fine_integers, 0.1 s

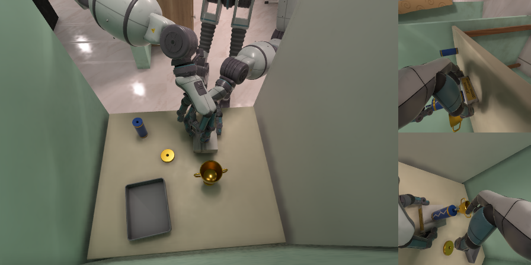R 755 22 149, 37 -20 -91, 53 85 3, 55, tips 21 6 153, 21 109 154, 9 54 93. L 694 56 30, 84 25 -48, -28 96 1, 81, tips 20 -8 153, 29 -112 155, 5 -106 154. Base. Camera 1065 111 723, -46 -10 -88, -24 97 2
75454,2238,14900,7569,26067,-1255,5532,2149,592,15276,2113,10921,15420,858,5406,9291,69388,5606,2984,-2928,20536,1837,8094,2020,-761,15303,2885,-11152,15459,460,-10637,15439,0,0,0

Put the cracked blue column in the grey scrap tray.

73287,5331,17280,8307,25690,-1492,5521,2156,554,15278,2115,10939,15419,860,5421,9245,69406,5613,2592,-2925,20599,1813,6640,2656,-3880,15009,2883,-8879,15368,508,-9635,15242,14,1,-1
